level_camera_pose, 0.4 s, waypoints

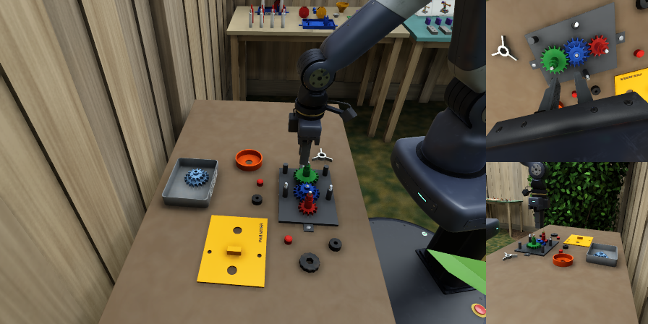R 144 500 623, 0 100 0, -10 0 -99, 27. Base. Camera 617, -1 64 77, 100 2 0
R536625406500600500490500401027 B500500500

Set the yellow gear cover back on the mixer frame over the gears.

R512632377500600500490500401027
